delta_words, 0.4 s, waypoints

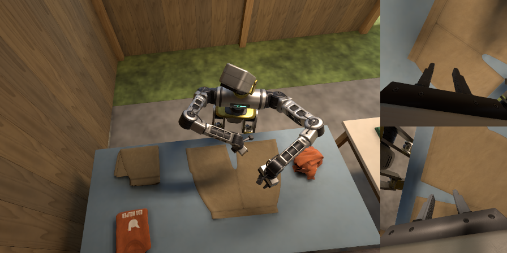R 230 1297 598, 24 96 16, 58 -1 -82, 45. L 325 1257 378, -11 99 -7, -40 2 92, 45. Base. Camera 1426, -6 85 52, 100 6 0

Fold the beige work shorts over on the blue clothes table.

R right 75 down 26 away 31 tipaway 1 cw 9 tipright 3 L right 26 down 34 near 25 tipnear 2 ccw 25 tipleft 2 B500500500
